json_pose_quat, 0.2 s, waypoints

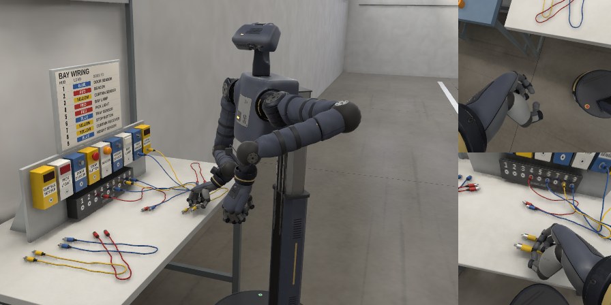R 313 -30 15, 34 31 -89, 68 -74 0, 0, tips 18 36 106, 19 55 107, 7 43 69, -10 40 62, -21 40 56. L 310 491 209, -50 -21 -84, -84 -12 53, 11, tips 17 -29 107, 18 -65 107, 7 -44 74, -10 -41 66, -21 -39 59. Base. Camera 797 1677 803, -33 -90 -29, -94 34 2
{"right": {"position": [0.313, -0.030, 0.015], "rotation": [0.087, -0.905, -0.353, -0.222], "gripper": 0.000, "thumb": [0.018, 0.036, 0.106], "index": [0.019, 0.055, 0.107], "middle": [0.007, 0.043, 0.069], "ring": [-0.010, 0.040, 0.062], "little": [-0.021, 0.040, 0.056]}, "left": {"position": [0.310, 0.491, 0.209], "rotation": [0.250, 0.737, -0.615, -0.128], "gripper": 0.011, "thumb": [0.017, -0.029, 0.107], "index": [0.018, -0.065, 0.107], "middle": [0.007, -0.044, 0.074], "ring": [-0.010, -0.041, 0.066], "little": [-0.021, -0.039, 0.059]}, "base": [0.000, 0.000, 0.000]}

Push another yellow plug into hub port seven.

{"right": {"position": [0.322, -0.041, 0.037], "rotation": [0.097, -0.915, -0.321, -0.224], "thumb": [0.018, 0.038, 0.105], "index": [0.019, 0.053, 0.107], "middle": [0.007, 0.043, 0.066], "ring": [-0.010, 0.041, 0.060], "little": [-0.021, 0.041, 0.054]}, "left": {"thumb": [0.017, -0.029, 0.106], "index": [0.017, -0.065, 0.107]}}
